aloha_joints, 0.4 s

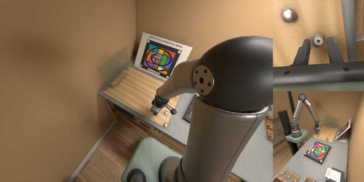R joints -50 20 -12 137 10 23 130, 302 218 44, 0 0 -100, -99 17 0, 32. Torso joints 509. Base. Camera -6 188 690, 49 30 -82, 53 -85 0
[-0.878, 0.354, -0.201, 2.393, 0.176, 0.404, 2.265, 0.29, 0.509, 0.000, 0.000, 0.000]

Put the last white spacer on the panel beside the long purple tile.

[-0.858, 0.399, -0.179, 2.397, 0.201, 0.355, 2.241, 0.29, 0.510, 0.000, 0.000, 0.000]
